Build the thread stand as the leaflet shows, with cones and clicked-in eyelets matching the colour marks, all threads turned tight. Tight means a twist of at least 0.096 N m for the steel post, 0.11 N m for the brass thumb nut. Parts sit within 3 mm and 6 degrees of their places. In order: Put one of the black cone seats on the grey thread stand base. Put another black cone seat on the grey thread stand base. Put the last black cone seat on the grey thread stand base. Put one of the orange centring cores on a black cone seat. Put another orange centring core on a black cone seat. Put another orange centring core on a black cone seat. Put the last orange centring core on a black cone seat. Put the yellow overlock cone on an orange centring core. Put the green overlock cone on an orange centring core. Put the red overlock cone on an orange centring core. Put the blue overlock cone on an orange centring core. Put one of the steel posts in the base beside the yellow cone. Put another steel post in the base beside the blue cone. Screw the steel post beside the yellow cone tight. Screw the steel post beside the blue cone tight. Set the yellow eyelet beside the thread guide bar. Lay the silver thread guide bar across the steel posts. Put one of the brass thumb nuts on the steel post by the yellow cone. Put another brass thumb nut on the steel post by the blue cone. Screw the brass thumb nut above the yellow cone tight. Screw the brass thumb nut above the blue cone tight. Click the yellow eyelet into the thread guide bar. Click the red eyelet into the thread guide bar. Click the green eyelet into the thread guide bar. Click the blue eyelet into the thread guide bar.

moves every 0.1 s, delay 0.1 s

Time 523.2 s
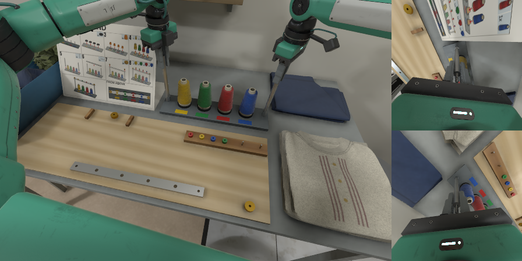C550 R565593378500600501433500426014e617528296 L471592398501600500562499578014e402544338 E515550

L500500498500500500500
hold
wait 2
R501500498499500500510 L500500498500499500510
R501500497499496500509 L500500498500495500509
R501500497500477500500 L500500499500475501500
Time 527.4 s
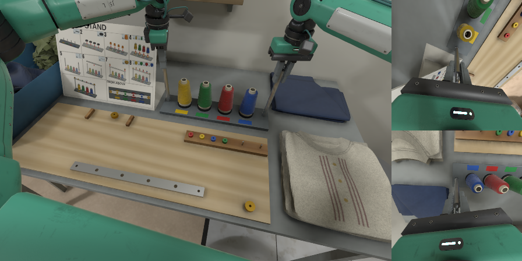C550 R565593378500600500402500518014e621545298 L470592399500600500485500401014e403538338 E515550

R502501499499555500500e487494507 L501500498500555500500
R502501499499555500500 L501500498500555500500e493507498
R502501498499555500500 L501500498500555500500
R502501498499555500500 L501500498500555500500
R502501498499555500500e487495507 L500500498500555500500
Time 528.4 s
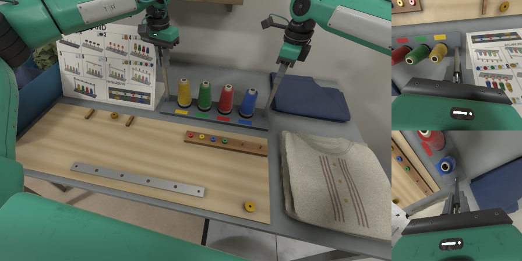C550 R565593378500600501564500577014e620540297 L471592398500600500422500562014e402542338 E515550

R502501497499555501500e486495509 L499500498500555500500
R502501497499555501500 L499500498500555500500
R502501497499555501500e487494507 L499500498500555500500e494504498
R502501497498554501500 L498500498500554500500
R501501497498554501500 L498501499500554500500
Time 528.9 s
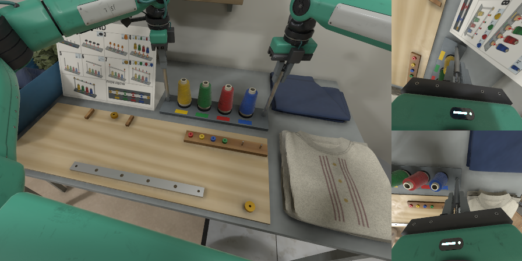C550 R565593378500600501599500483014e620537297 L471592398500600500515499599014e402544338 E515550

R501501497499555501500e487493507 L498501499500555500500
R501501497499555501500 L499501499500554500500
R501501497499555501500 L499501499500554501500
R501501497499555501500e486493507 L499501499500555501500
R500501497499554501500 L499501500500554500500
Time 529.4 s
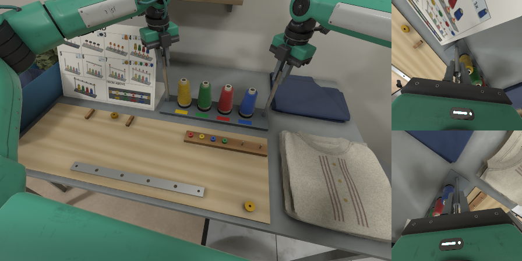C550 R565593378500600500534500406014e619534296 L471592398500600500593500537014e402546339 E515550

R500501497499554501500 L499501500500554500500e496503499
R500501498499555501500 L499501500500555500500
R500501498499555501500e484491508 L499501500500555500500
R500501498499551501500 L500501500500551500500
R500501498499531500500 L500501500500531500500
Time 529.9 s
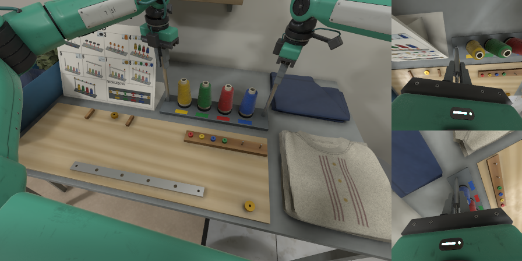C550 R565593378500600501445500417014e618530296 L470592399500600500585500448014e402546339 E515550

R500501498499511500500 L500501499500511500500
hold
hold
R500501498499500501510 L501501499500499500510
R501501498499500501509 L501501499500499500509
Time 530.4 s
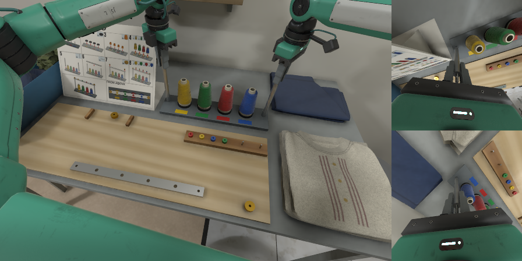C550 R565593378500600501430501428014e617529296 L470592398500600500574500432014e402547339 E515550

hold
R501500499 L501500499
R501500499500496500500 L501499499500496500500
R501500498501476500500 L501499498500477500500
R501500498501456500500e490506509 L501500498500456501500
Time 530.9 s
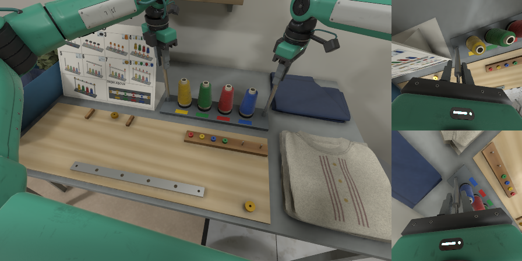C550 R565593378499600500443500418023e618530296 L470592399500600500583500445023e402547339 E515550

R502501499500447500500 L502500499500447501500
R501501499500445500500e489507510 L502500499501446500500e495499497
R501501499501446500500 L501501499501446500500
R501500498501446500500e490506508 L500500498500445500500
R501501498500445500500 L501500498500445500500
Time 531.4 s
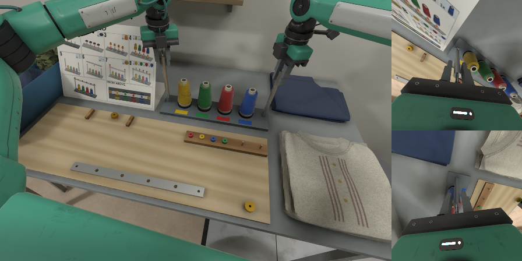C550 R565593378500600500540500408023e619534296 L470592399500600500590500543023e402545339 E515550

R501501499501445501500e489505509 L501500499500446500500
R501501499501446501500 L501500499500446500500
R502500498501445500500 L501500499501445500500e494499497
R501501498500445500500 L501500499501446500500
R501501498500445500500e488505509 L501500498500446500500
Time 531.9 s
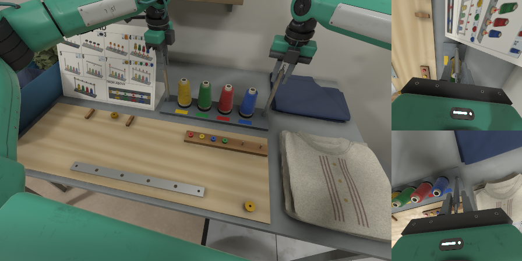C550 R565593378499600500599501489023e620538297 L470592399500600500509500600023e402544339 E515550

R501501499501445500500 L501500498500445500500
R501500499501446500500e488504509 L501500499500445500500
R501501498501446500500 L501500499500446500500
R501501498501445500500e488503509 L501500499501445500500
R501501499501445500500 L501500498501445500500e494498497
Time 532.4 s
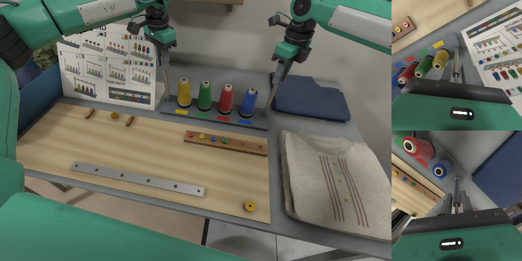C550 R565593378500600500559500580023e621541297 L470592399500600500418500557023e402543338 E515550

R501500499501445500500 L501500498500446500500
R501500498500446500500 L501500499500446500500
R501501498500446500500e487504510 L501500499500446500500
R501501499501445500500 L501500499500445500500
R501500499501445501500e488500508 L501500498500445500500
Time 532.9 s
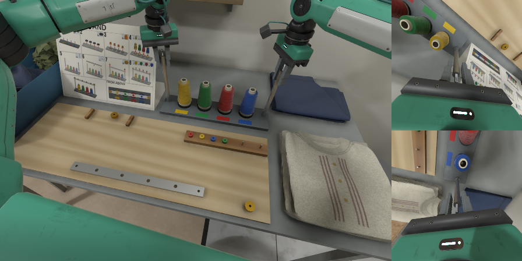C550 R565593378500600500460500592023e621544298 L470592399500600500409501458023e402541338 E515550

R501501498501445501500 L501500498500445501500
R501501498501445500500 L501500499500446501500e497497498
R501501499501445500500 L501500499500445500500
R500501499501445500500e487501509 L501500498500445500500
R500501499501445500500 L500500498500446500500
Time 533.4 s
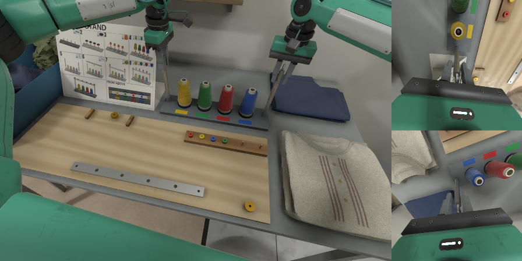C550 R565593378500600500401500511023e621545298 L470592398500600500490500400023e403538337 E515550

R501500499500449500477 L501500499500449500477
R501500498500468500500 L501500499500468500500
L501500499500489500500
hold
R501500498500504501500 L501500499500504500500
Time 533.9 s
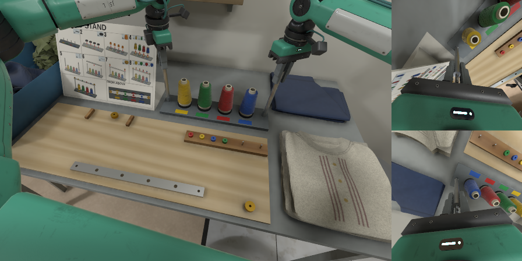C550 R565593378500600500407500463014e621547298 L470592398500600500539500408014e403537337 E515550

R501500498500523501500e488496508 L501500499500524500500
R501501498500544501500 L501500499500544500500
R501501498500553500500e488494507 L501500499500553500500
R501501498500555500500 L501500499500554500500
R502501499499555500500e487495508 L501500498500555500500e494506498
